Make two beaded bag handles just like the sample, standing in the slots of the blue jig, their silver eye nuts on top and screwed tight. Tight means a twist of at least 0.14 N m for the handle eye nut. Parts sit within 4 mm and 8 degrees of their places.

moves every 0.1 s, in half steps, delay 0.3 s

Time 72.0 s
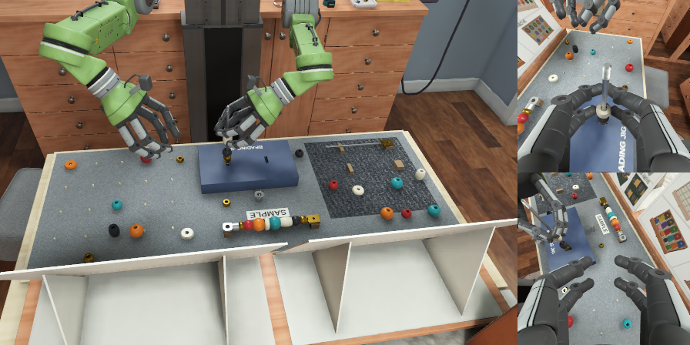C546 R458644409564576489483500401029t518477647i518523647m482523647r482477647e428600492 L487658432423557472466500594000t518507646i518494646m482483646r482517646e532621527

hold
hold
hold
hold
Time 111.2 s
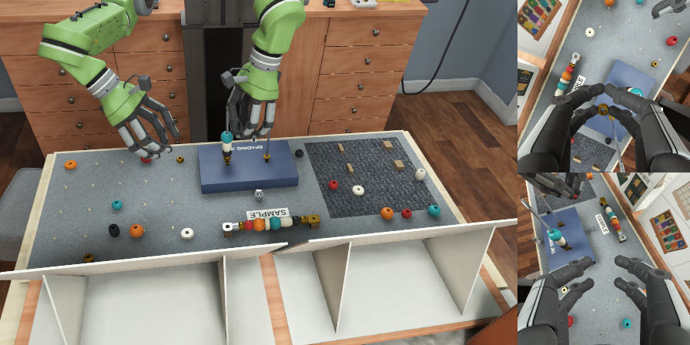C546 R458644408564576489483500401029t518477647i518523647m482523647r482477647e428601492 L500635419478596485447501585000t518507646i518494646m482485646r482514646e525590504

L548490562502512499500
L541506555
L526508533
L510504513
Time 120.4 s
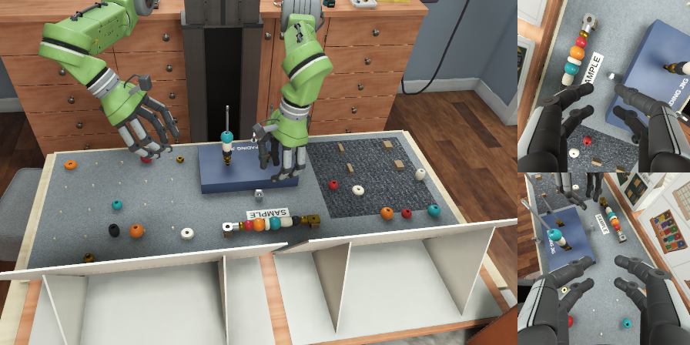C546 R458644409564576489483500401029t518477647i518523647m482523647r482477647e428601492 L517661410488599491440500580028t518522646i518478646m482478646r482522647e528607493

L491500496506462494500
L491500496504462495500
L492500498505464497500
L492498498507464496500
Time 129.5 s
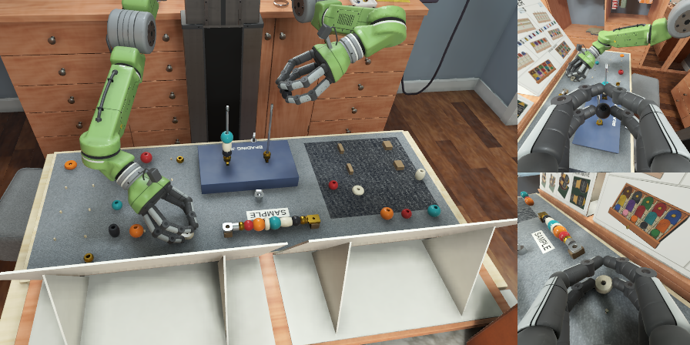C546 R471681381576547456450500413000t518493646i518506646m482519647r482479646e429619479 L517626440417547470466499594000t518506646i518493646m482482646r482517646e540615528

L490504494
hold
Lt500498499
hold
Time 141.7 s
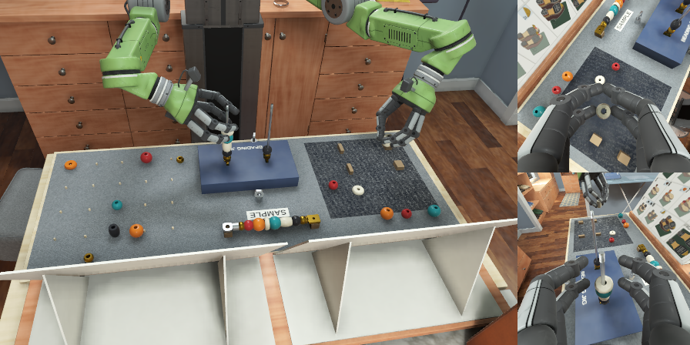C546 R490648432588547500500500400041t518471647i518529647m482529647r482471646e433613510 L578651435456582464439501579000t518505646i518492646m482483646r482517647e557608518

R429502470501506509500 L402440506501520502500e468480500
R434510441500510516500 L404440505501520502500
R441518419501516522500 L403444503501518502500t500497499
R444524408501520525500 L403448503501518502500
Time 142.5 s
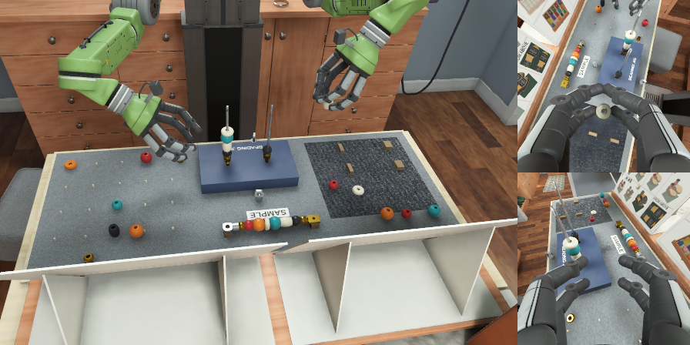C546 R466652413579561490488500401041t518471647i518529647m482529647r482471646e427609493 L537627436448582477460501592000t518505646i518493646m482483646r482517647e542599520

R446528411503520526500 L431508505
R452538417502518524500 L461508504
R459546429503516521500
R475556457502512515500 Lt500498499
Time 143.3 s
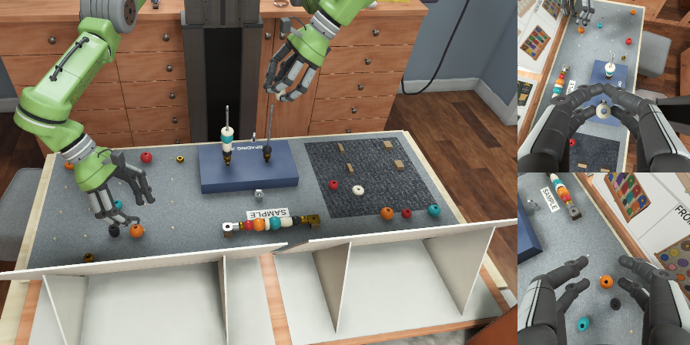C546 R445669380555581482467501406041t518471647i518529647m482529647r482471646e423601466 L515626437447582480465500594000t518506646i518493646m482483646r482517647e536602521

hold
hold
hold
R503498501 L503500501
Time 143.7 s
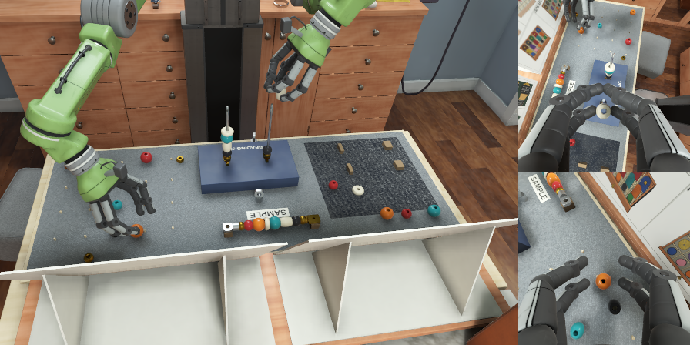C546 R445673380554582480466500406041t518471647i518529647m482529647r482471646e423602466 L515626437447582480465500594000t518505646i518492646m482483646r482517647e536602521

R504496502 L504500502
Li500504499
hold
Lt500497499
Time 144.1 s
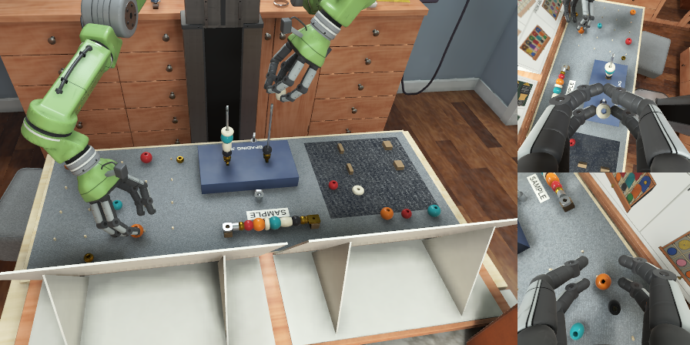C546 R446673379554582480466500406041t518471647i518529647m482529647r482471646e423602466 L515626437447582480465500594000t518505646i518492646m482483646r482517647e536602521

hold
hold
R502514503t500504500i500496500m500497500r500503500e500496496 L485506497e497514490
R503530505t500506500i500495500m500495500r500505500 L474512494499500503500
R503538505i500495500m500495500 L476516495
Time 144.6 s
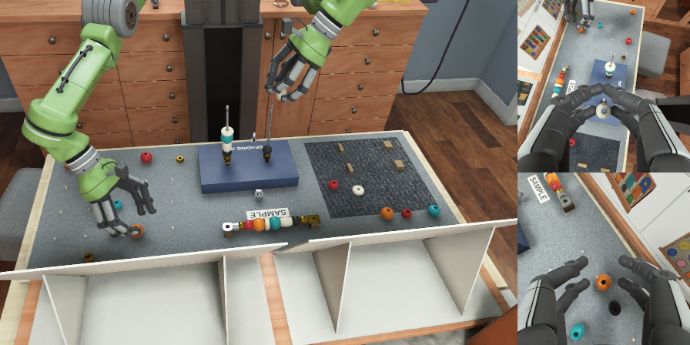C546 R446673380554582480466500406041t518471647i518529647m482529647r482471646e423602466 L515626437447582480465500594000t518505646i518492646m482483646r482517647e536602521

R501532502t500506500i500495500m500495500r500505500 L487520498
R500520504t500506500i500495500m500495500r500505500 L497534502t500498499
Rt500506500i500495500m500495500r500505500 L502542503499500503500
Rt500506500i500495500m500495500r500505500 L506542506495500515500
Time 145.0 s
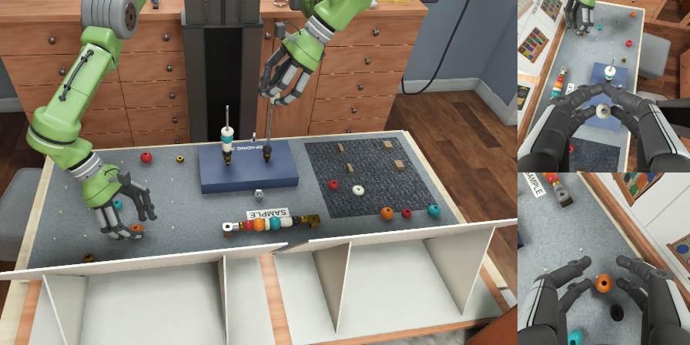C546 R446679380554582480466500406031t518477647i518524647m482525647r482475646e423603465 L511629436446582480466500594000t518505646i518492646m482483646r482517647e535605520

Rt500506500i500495500m500495500r500505500 L508538507488500528500
Rt500506500i500495500m500500499r500499500 L508534507486500536500
Rt500506500i500495500r500499500 L507538505486500536500
Rt500506500i500495500 L507560505489500529500
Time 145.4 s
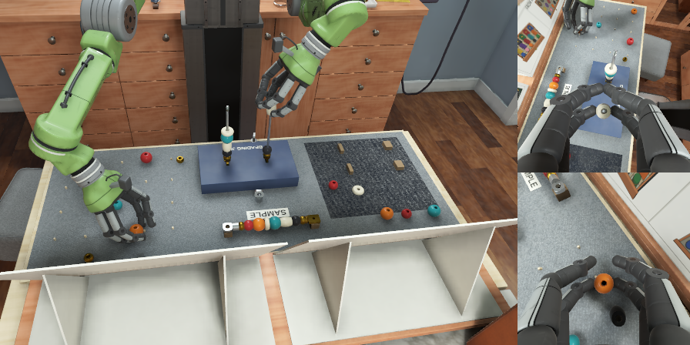C546 R446681380554582480466500406017t518485647i518518647m482520647r482479647e423603465 L511637436440577478466500594000t518505646i518492646m482483646r482517647e536612524

Rt500506500i500495500 L505582504493500520500
Rt500505500i500495500m500501501 L502584503
Ri500495500 L502570503
Ri500494500 L502542503
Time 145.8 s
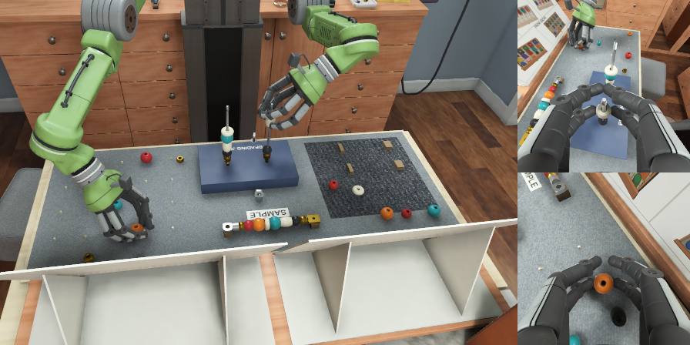C546 R446681380554582480466500406004t518492647i518513647m482521646r482478647e423603465 L512648436424559473466500594000t518506646i518493646m482483646r482517646e538620527

Rt500501499i500498499m500498499r500502499
Rt500505498i500493497m500493498r500508498
Rt500501499i500496499m500497500r500503500 L499498503
Rt500502499i500496499m500498500r500502500
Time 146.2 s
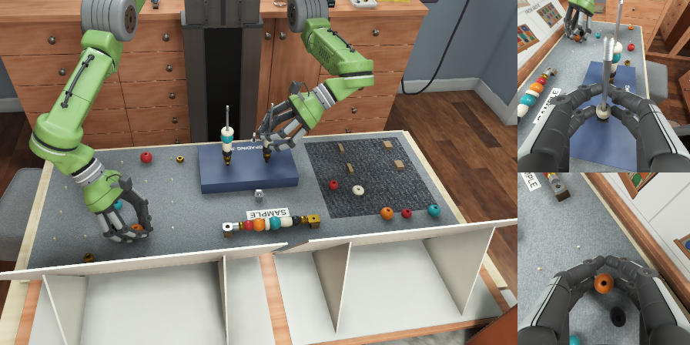C546 R446681380554582480466500406000t518495647i518509648m482522647r482478647e423603465 L512660436423557473466499594000t518506646i518493646m482483646r482517646e538623528

Rt500504498i500494497m500495498r500504498
Ri500494497m500495498r500505498
Rt500505498i500494497m500495498
hold
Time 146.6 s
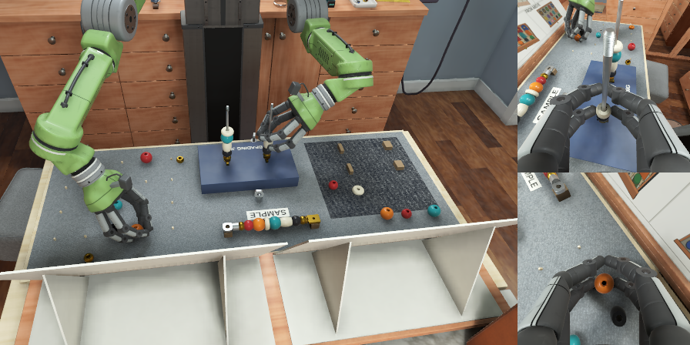C546 R446681380554582480466500406000t518495647i518508647m482520646r482480646e423603465 L512660436423557472466500594000t518506646i518493646m482483646r482517646e538623528

hold
Rt500504498 Le500518500
R499496505 L500498504
hold
Rt500503498i500495498 L501496502498500501500
hold
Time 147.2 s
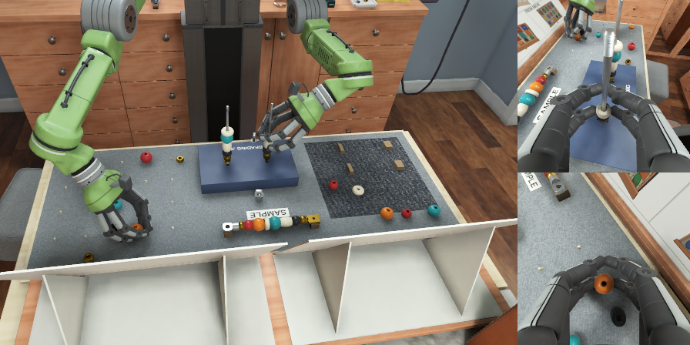C546 R446681380554582480466500406000t518496647i518508647m482520646r482480646e423603465 L512660437423557472466500594000t518506646i518493646m482483646r482517646e538624528

R502498503
R502496503
R502476503 Lt500503500i500498500m500500499r500499499e501508497
R504450507e506514518 Lt500515501i500486501m500494501r500506500e501506497
R517434520500498500500e513524534 Lt500522501i500478501m500489501r500511501
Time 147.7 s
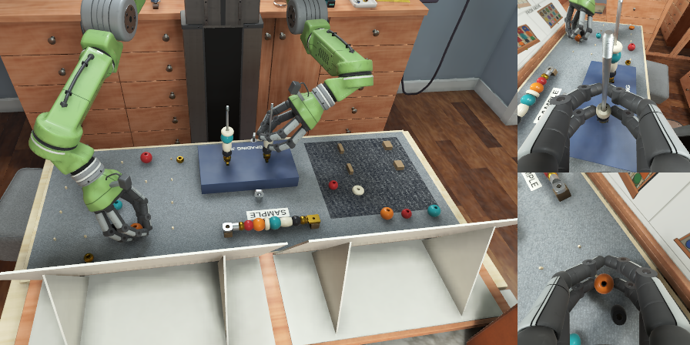C546 R446681380554582480466500406000t518495646i518508647m482520646r482480646e423603465 L512660436423557472466500594000t518506646i518493646m482483646r482517646e538624528

R533430536500496500500t500503499e519516540 L500500504t500521500i500480500m500489501r500511500e501504497
R549428548500494500500i500496498 Lt500512499r500507500
R558432556500492500500
R561432557502492499500 Lt500501500m500499500
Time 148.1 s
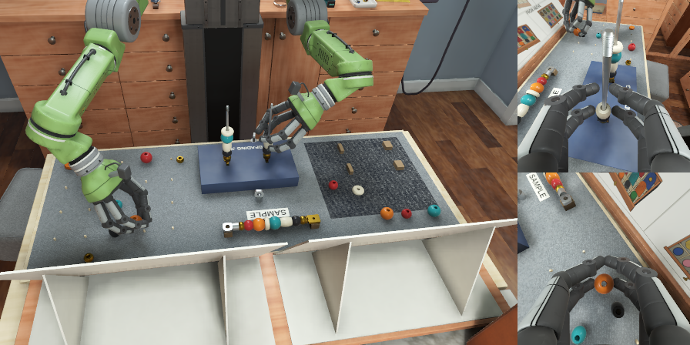C546 R448670382554582480466499406000t518495646i518508647m482520646r482480646e425607472 L512660436423557472466500594029t518523647i518478647m482476647r482524647e538625528

R559432558502492499500 L504498502t500499500
R559432558502490499500 L519496510i500501500
R559432558502490499500t500502498 L541492518
R559432558502492499500 L558490520500496500500
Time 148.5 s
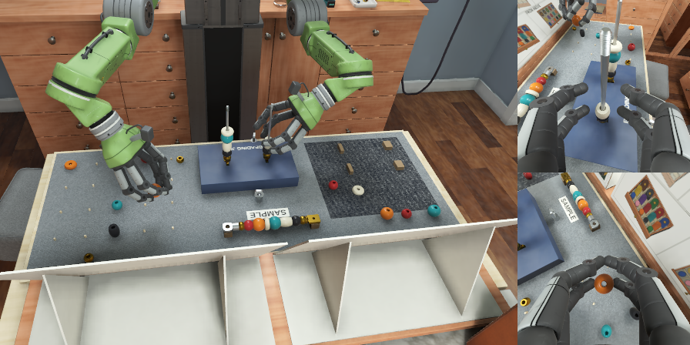C546 R460656393554582482470499405000t518495646i518508646m482520646r482480646e431607483 L512660437423557472466500594045t518530646i518470647m482471647r482529647e538625528

R559432558502492499500 L567492516500494500500
R562434559502492499500 L578496499500484500500
R561436557502492499500t500503499e520488523 L587500479500472500500
R559440558502492499500 L592502467502464499500
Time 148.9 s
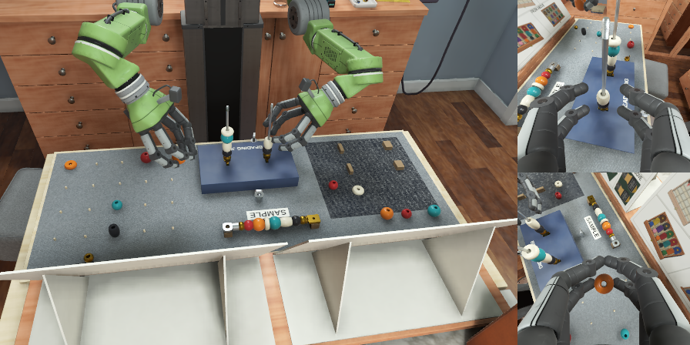C546 R472642405555582485475498403000t518495646i518508646m482520646r482480646e435604492 L522659439423557470464500593043t518529646i518471647m482471647r482529647e540624529

R559448558502492499500 L593500465502464499500
R561462562502494499500 L593500465499462498500
R561482562 L591502466499462498500
R556498557502496499500 L593500465499462498500
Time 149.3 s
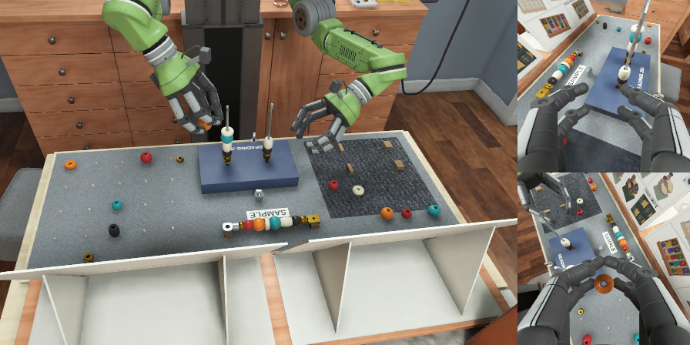C546 R485629417556582487480498402000t518495646i518508646m482520646r482480646e439602498 L541659434430557456446499584043t518529646i518471647m482471647r482529647e545625528

R546508547 L593500465499462498500
R526508529 L590502464499460498500
R509504511502500499500 L589500462499460498500
R498500501 L592502463502460499500
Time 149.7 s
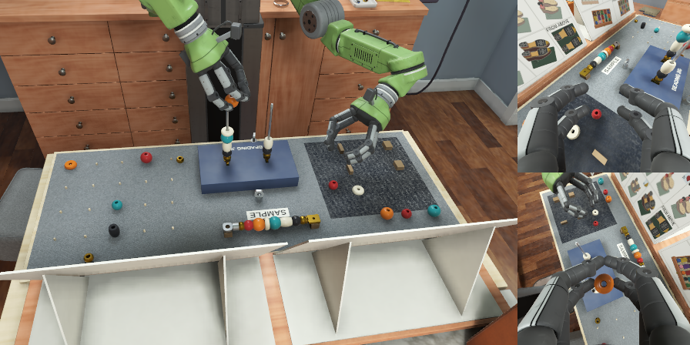C546 R497626429556582489483499402000t518495646i518508646m482520646r482480646e442603506 L561659426444557439426499567043t518529646i518471647m482471647r482529647e550625526

Rt500502499 L592500463501460497500
L592500463499460498500
L590500464499462498500
L590502464501462497500
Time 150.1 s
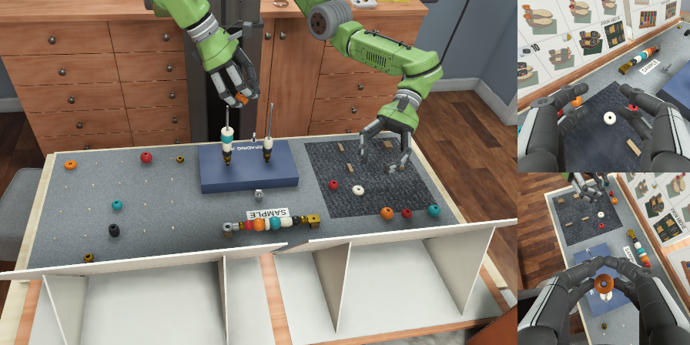C546 R500626431556582490483499402000t518495646i518508646m482520646r482480646e442603506 L581660418463557427411498545043t518529646i518471647m482471647r482529647e555623522

L590504464501462497500
L582516466499464498500
L573530471499466498500
L546546483499478498500
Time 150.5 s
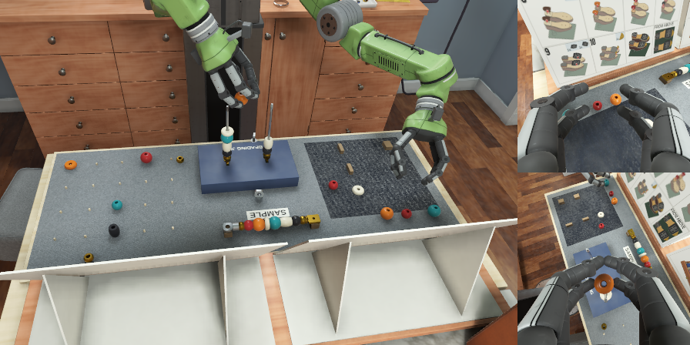C546 R500626431556582490483499402000t518494646i518508646m482520646r482480646e442603506 L602661409483557420402499519043t518529646i518471647m482471647r482529647e561621517

L517552493501490497500
L500538500501496497500
hold
hold
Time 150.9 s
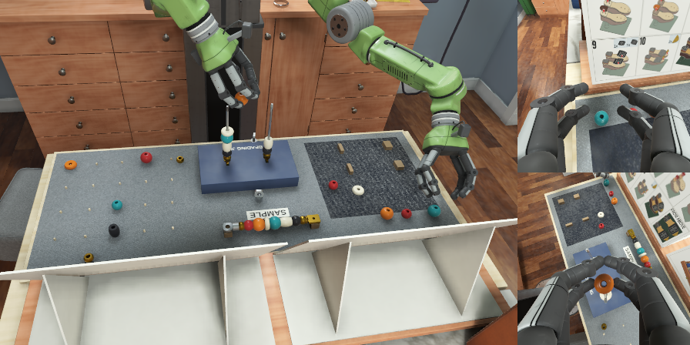C546 R500627431556582490483500402000t518494646i518508646m482520646r482480646e442603506 L615669404498557418400498501043t518529646i518471647m482471647r482529647e565620512

hold
hold
hold
R497500502
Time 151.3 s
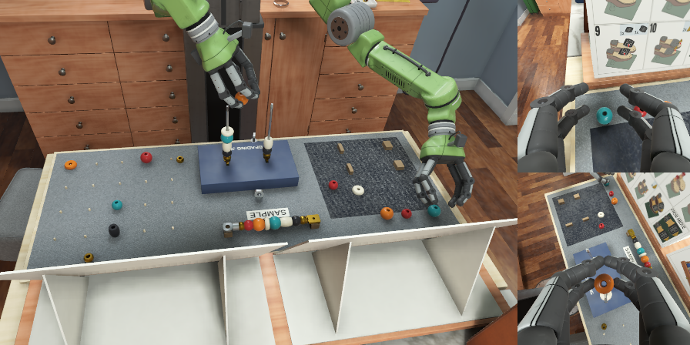C546 R499626431556582490483500401000t518494646i518508646m482520646r482480646e442603506 L615672404500557418400499500043t518529646i518471647m482471647r482529647e565621512

R496500500 L496498500
R496500500
hold
hold
hold
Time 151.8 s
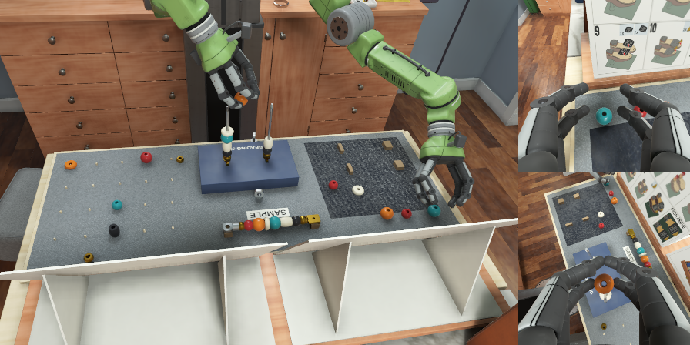C546 R499627431556582490483500401000t518494646i518508646m482520646r482480646e442603506 L615672404500557418400499500043t518529646i518471647m482471647r482529647e565621512

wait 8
R481502504e496512498 L497512502t500496501i500504500m500505500r500496500e501496497
R466504506 L497526502i500505500r500495500
R463508508e489522502 L497532502t500496500i500505500m500505500r500495500e504498495
R467510507 L497528502499498498500t500494500i500505500m500505500r500495500
R478516506 L497516502t500494500i500505500m500505500r500495500
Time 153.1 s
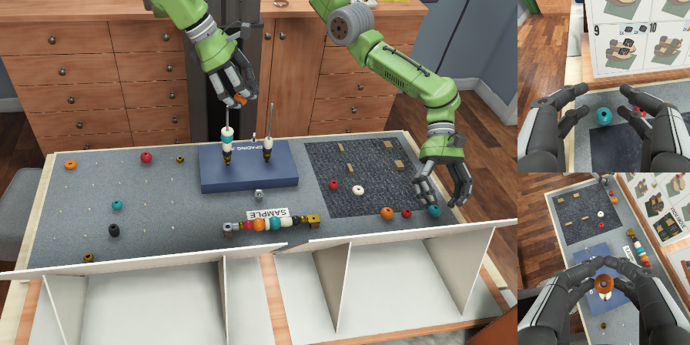C546 R497627431556582490483499402000t518494646i518508646m482520646r482480646e441605507 L615675404500557418400499500039t518527647i518473647m482473647r482527647e565621512

R490522503 Lt500495500i500505500m500505500r500495500
R497540502 Lt500494500i500505500m500506500r500495500
R498558501 Lt500494500i500505500m500501500r500499500
R498566501 Lt500495500i500505500r500500499
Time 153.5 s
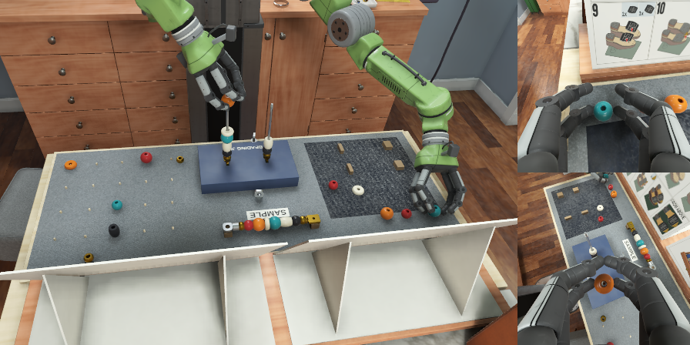C546 R492630432556582490483499402000t518494646i518508646m482520646r482480646e439609508 L615680404501557418400500499026t518521647i518479647m482479647r482521647e566621511

R498562501500500500500 Lt500495500i500505500m500500499
R498538504 Lt500495500i500505500
Lt500495500i500505500
Lt500495500i500505500r500501501
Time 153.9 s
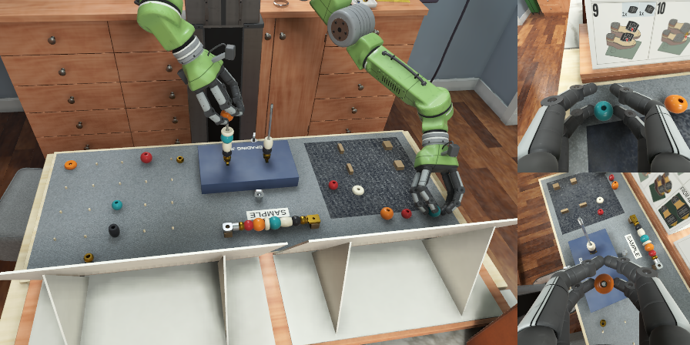C546 R492642432556582490483500401000t518494646i518508646m482520646r482480646e439614510 L615680404501557418400500499014t518514647i518484647m482479647r482521647e566621511

R498498501 L499498503t500495500i500505500
Lt500495500i500505500
Li500505500
Lt500497498i500504498m500505499r500494498
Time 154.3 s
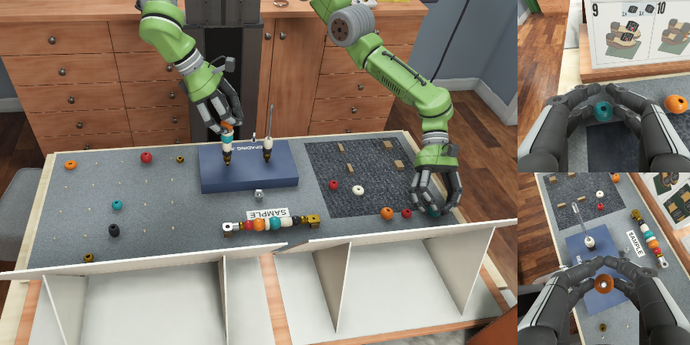C546 R492646432556582490483500401000t518494646i518508646m482520646r482480646e439615511 L615680404501557418400500499002t518508647i518490647m482479647r482522647e566621511

L497498502t500496498i500506497m500507498r500492498
Lt500499499i500504499m500501500r500499499
Lt500496499i500506498m500504499r500495499
Rt500503499 Li500507498m500505499
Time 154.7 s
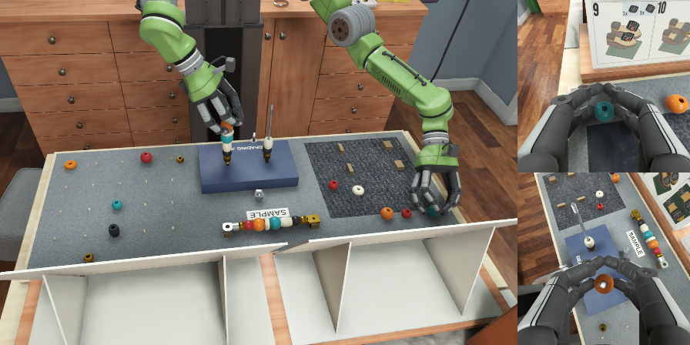C546 R492646432556582490483500401000t518494646i518508646m482520646r482480646e439615511 L615680404501557418400500499000t518505647i518492647m482480647r482521647e566621511

Lt500495498
hold
hold
hold
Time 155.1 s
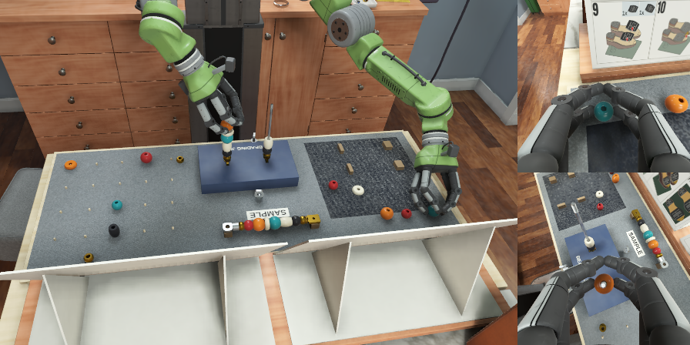C546 R492646432556582490483500401000t518495646i518508646m482520646r482480646e439615511 L615680404501557418400500499000t518505647i518493647m482480647r482520647e566621511

Lt500496498i500506497
hold
Lt500497498i500505497
Rt500502499
Ri500497499 L498494501
Rt500497499i500502499m500498499r500502499 L497472502i500505498
Rt500485501i500513501m500503500r500497500 L491448505500504500500
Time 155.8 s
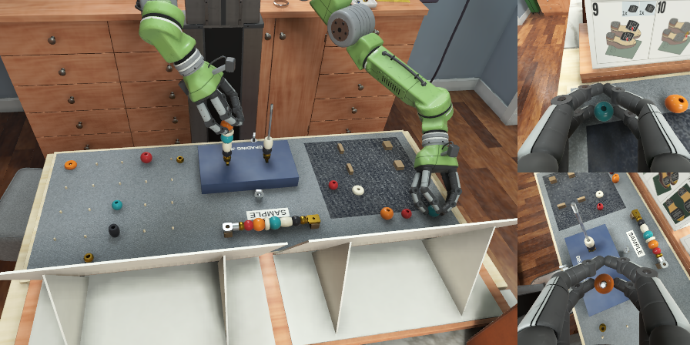C546 R492646432556582490483500401000t518495646i518508646m482520646r482480646e439615511 L615680404501557418400500499000t518505646i518493647m482480647r482521647e566621511

Rt500479501i500521501m500506501r500494501 L467436510500514500500
Rt500481501i500519501m500507501r500493501 L439434519500524500500
Rr500495500 L417440525500530500500
Ri500504500m500502500 L407444526500536500500t500497498i500504498
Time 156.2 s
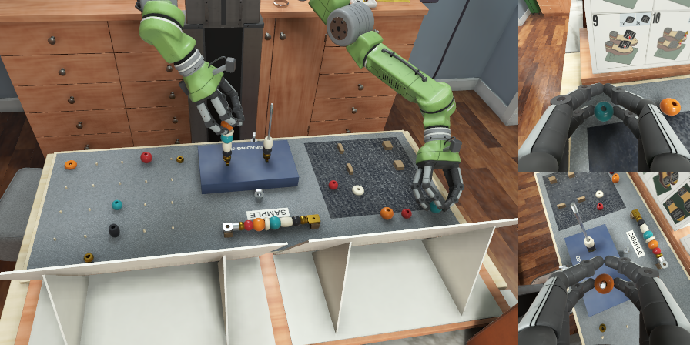C546 R492646432556582490483500401011t518486646i518514646m482521646r482479646e439615511 L614673404499557418400500501000t518505646i518493646m482480647r482520647e564620513

Rt500499500 L404446526498538501500
Rt500501500 L404446526499538503500
Ri500499500 L405448527501540502500t500498499
R497498502 L405448527500540500500
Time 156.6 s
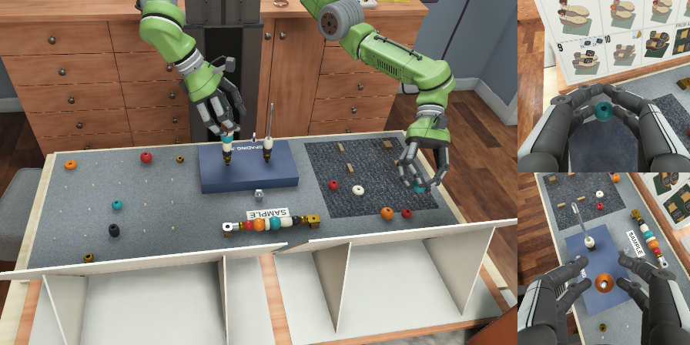C546 R492646432556582490483500401041t518471647i518528647m482527647r482473646e439615511 L596661409481557420403501523000t518505646i518493646m482480647r482520647e557620519

R478496506t500501500 L405448527498540501500
R458494511 L402448527501540502500
R444492512e488508511 L402446527501540502500
R439492510e487510505 L403446528501538502500
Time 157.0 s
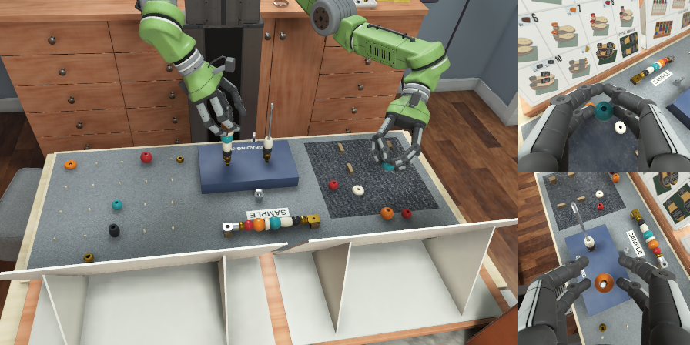C546 R491646432556582490483500401039t518472647i518528647m482527647r482473646e438615511 L576650415461557428412501548000t518506646i518493646m482480647r482520647e553618522

R431498501501500506500 L403448528501538502500
R421506488502500511500 L402446527500540500500
R416516475505500516500 L404448526498540501500
R415520469504500519500 L405448527499538503500
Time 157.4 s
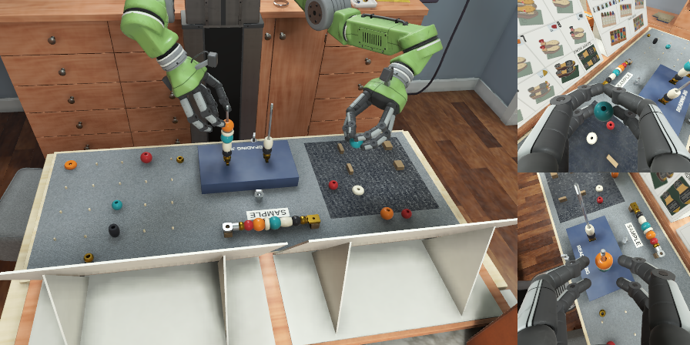C546 R479644434556582490483500402038t518473647i518528647m482527647r482473646e435616513 L555639421443558441428500569000t518506646i518493646m482480647r482520647e549614522

R425518470504500519500 L405454527501536502500
R440514477502500515500 L403458528501534502500
R465508488501500509500e496496486 L405472527501528502500e479502491
R487502498e499496494 L408484528501520502500e475516501
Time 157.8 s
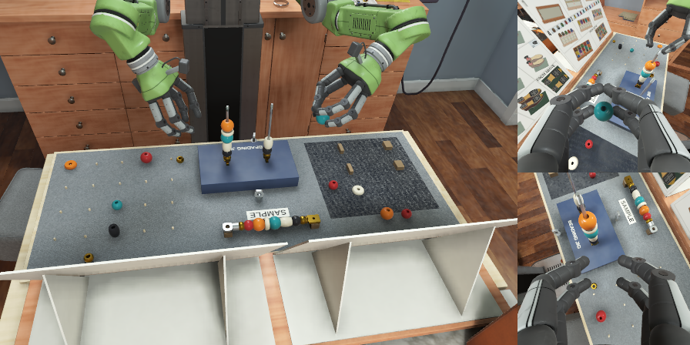C546 R461648428547588492483500401038t518473647i518528647m482527647r482473646e433613507 L535628427430557458449501586000t518506646i518493646m482480647r482520647e545610521

R499498503499500503500 L418498527501512502500
R502496503 L432506523
L458508515
hold
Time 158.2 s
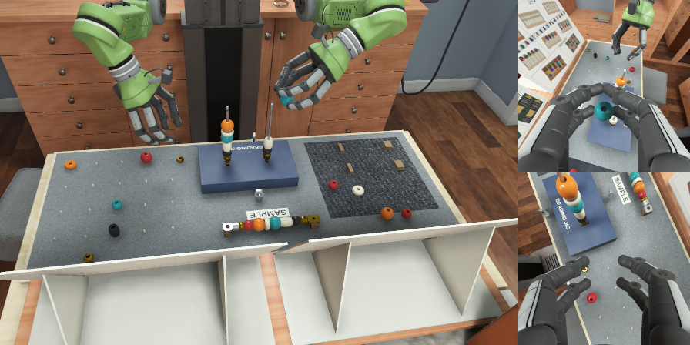C546 R455650425542590493483500401038t518473647i518528647m482527647r482473646e432612505 L515623432424558470464500593000t518506646i518493646m482480647r482520647e539611522

Li500503499
hold
Lt500498499
hold
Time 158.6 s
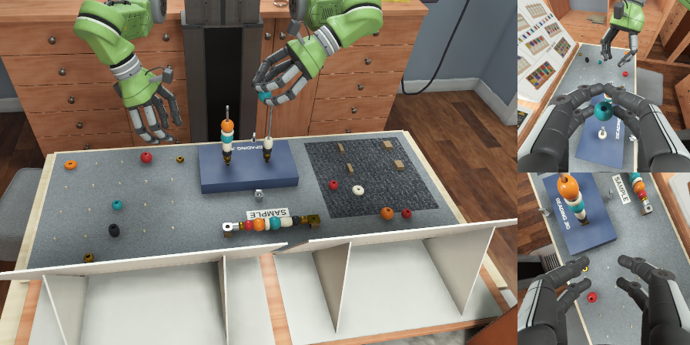C546 R455649426541591493483500401038t518473647i518528647m482527647r482473646e432612505 L507625434423557471465500594000t518506646i518493646m482480647r482520647e538613524

R500498504 L500498504
R502498503 L501498506
R502498503
hold
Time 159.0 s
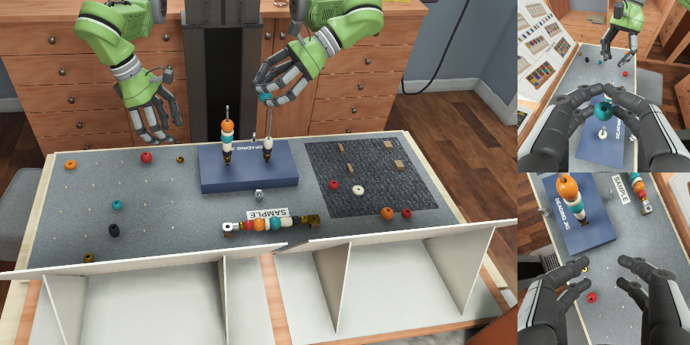C546 R455649426541591493483500401038t518473647i518528647m482527647r482473646e432612505 L508625434423557472465500594000t518506646i518493646m482480647r482520647e538613524

hold
hold
hold
hold
hold
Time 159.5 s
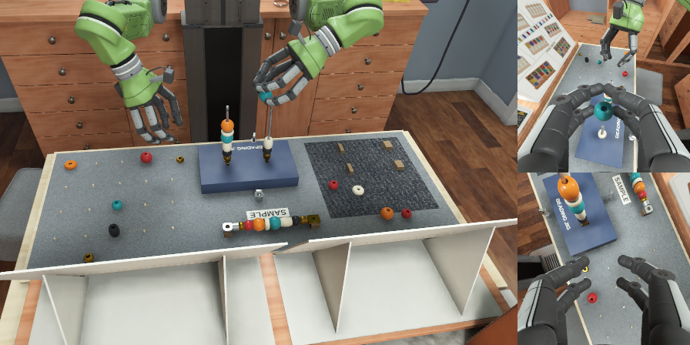C546 R456649426541591493483500401038t518473647i518528647m482527647r482473646e432612505 L508625435423557472465500594000t518506646i518493646m482480647r482520647e538613524

L513504506e502490503
L524510509i500504498e506492506
L522514510
L514518508
L506520503
L502526503
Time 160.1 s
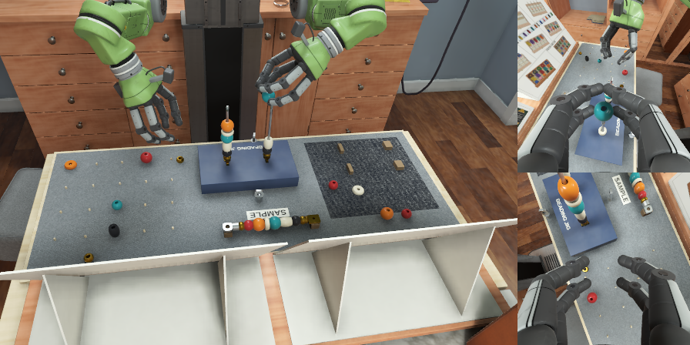C546 R455649426541591493483500401038t518473647i518528647m482527647r482473646e432612505 L511626436423557472465500594000t518506646i518493646m482480647r482520647e538612525

L499542503
L499558503
L499572503
L499578503
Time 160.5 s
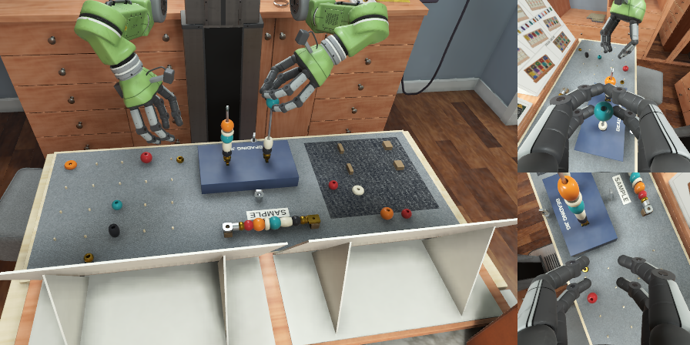C546 R456649426541591493483500401038t518473647i518528647m482527647r482473646e432612505 L512632436423557472465500594000t518506646i518493646m482480647r482520647e538614526

L499572503i500503499
L501556502499500498500
L501532502
L499510503
